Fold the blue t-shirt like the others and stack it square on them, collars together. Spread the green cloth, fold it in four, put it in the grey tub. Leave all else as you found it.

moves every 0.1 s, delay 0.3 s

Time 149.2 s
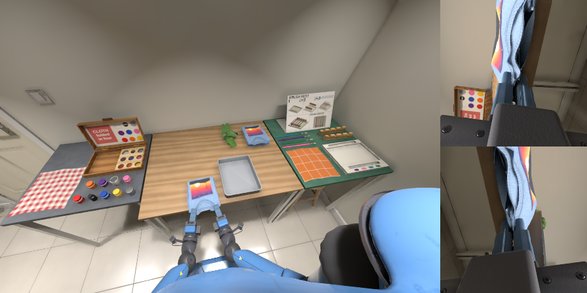C548 R491707329467518592494402517007e568652241 L462707324500518598500598482008e426651211

R500485501498500499500 L499485501497500500500
R500485501497500499500 L500485501497500500500
R500484501497500499500 L500484501497500500500
R499483503497500499500 L499483503497500500500
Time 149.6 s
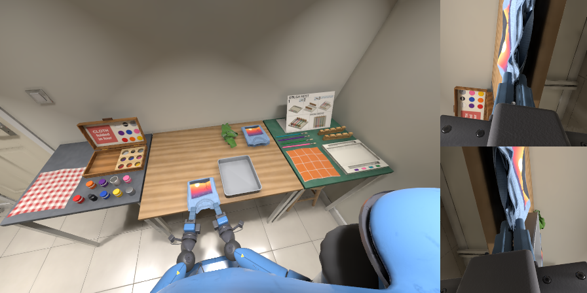C548 R491701330467522592492402520007e571651239 L462701324500522598500598478007e425649208

R499482505497500499500 L498483505496499500500
R499482507496500499500 L499482507496499500500
R498482508496500499500 L499481508496500500500
R498480510496500499500 L498481510496500500500
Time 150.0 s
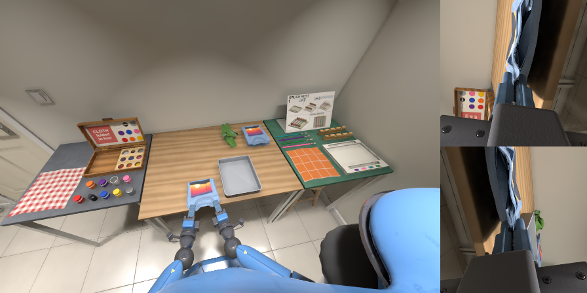C548 R491694330467527591491404525007e573650237 L461694325500527596500596473007e424648205

R498480511496500498500 L497480511496500500500
R498480512496500498500 L498480512496500500500
R498481513496500498500 L498481513495500501500
R497481513496500499500 L497481513495500501500
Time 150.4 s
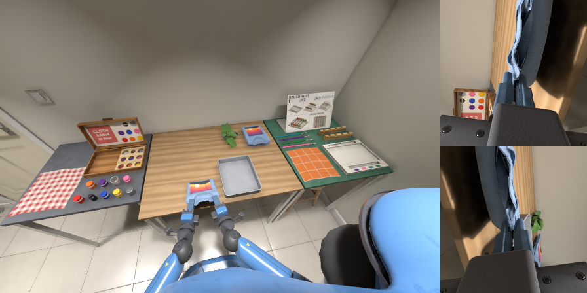C548 R490686334467532589489405531007e572650235 L461686329499533595501595467007e426648204

R498481513496500499500 L497481513496500500500
R498481514497500498500 L498482514496500500500
R497482515497500498500 L498482515496500500500
R497482517496500498500 L497482517496500500500
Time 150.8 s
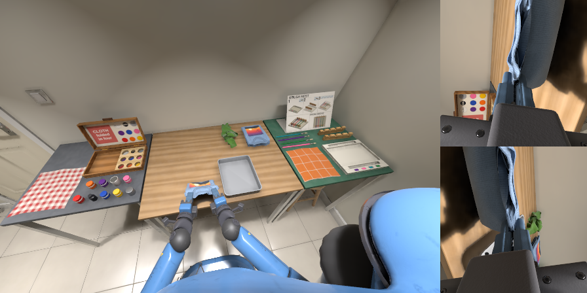C548 R489677340468539587487408536007e567651235 L460677334499539592500592461007e430650206

R497482519496500498500 L496482518495500500500
R496482520496500499500 L496482520495500500500
R496482520496500499500 L496482520496500500500
R497482520496500498500 L496482520496500500500
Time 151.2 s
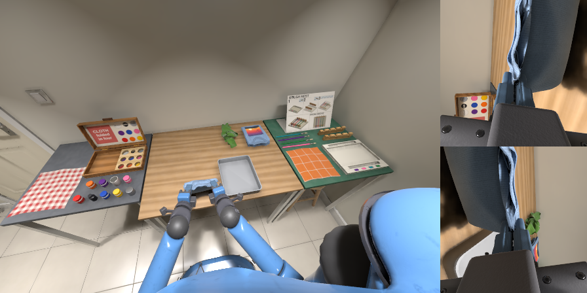C548 R488669346469544584484410541007e561653239 L459669341499544590500590456007e434652213

R497483519496500498500 L497483519496500500500
R497484517497501499500 L497483518496500500500
R497484516497501499500 L497484516497500500500
R497484515 L497484515498500500500
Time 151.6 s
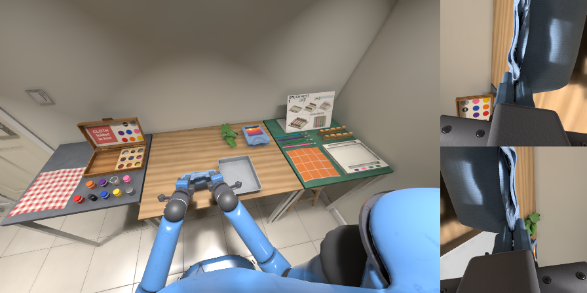C548 R486661355470550581482413547007e552655248 L457661350500550587500587450007e439654224

R497484515 L497484514498499500500
R498485514499500499500 L497485514
R498485514498500499500 L497485514499500500500
R497485513498500500500 L497485513498500500500
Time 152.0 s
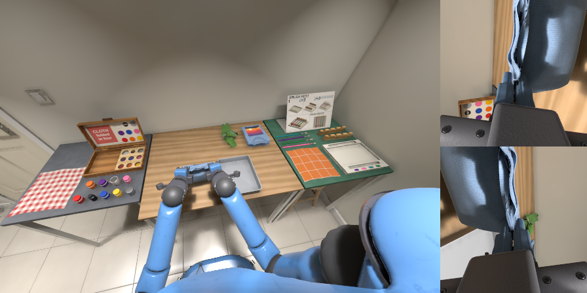C548 R485654363471553579481416550007e545655257 L456654357500554584500584446007e442655236

R497485513 L497485513
R498485513499500500500 L498485513499500500500
R498486512499500499500 L498486511499500500500
R498488510499500499500 L498488510498500500500
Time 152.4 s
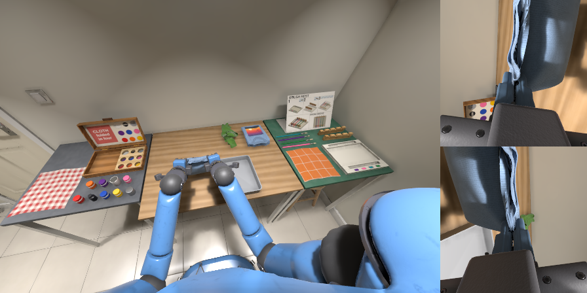C548 R484648369471555578481417552007e539654265 L454647364500556583500583444007e443654246

R499490508 L498490508
R499492505499500500500 L499492505
R500495503 L500495503
R500497501
